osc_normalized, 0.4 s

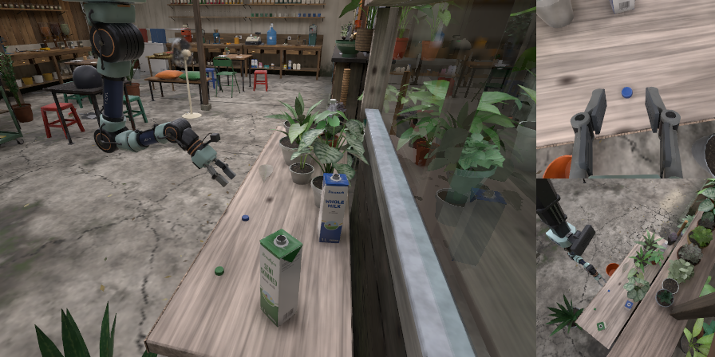R 348 -44 967, 76 -10 -65, -13 -99 0, 45. Base. Camera 676 -869 1449, -19 86 -48, 98 22 1

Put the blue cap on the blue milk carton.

[0.000, 0.000, -0.218, 0.000, 0.000, 0.000, 0.05, 0.000, 0.000, 0.000]
